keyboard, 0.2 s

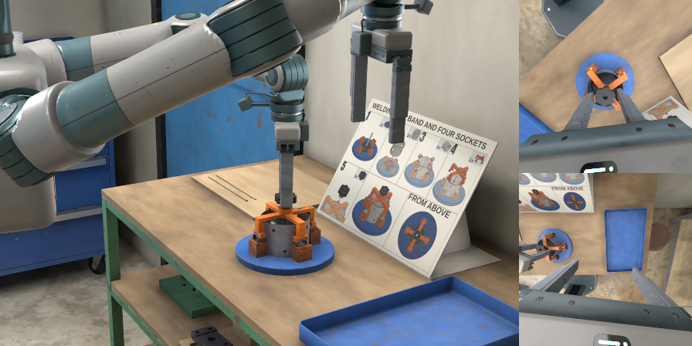R 198 388 1409, 0 100 0, 35 0 -94, 128. L 56 618 1686, 0 100 0, -1 0 100, 56. Camera 751, 0 32 95, 100 0 0

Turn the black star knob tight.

L> q23
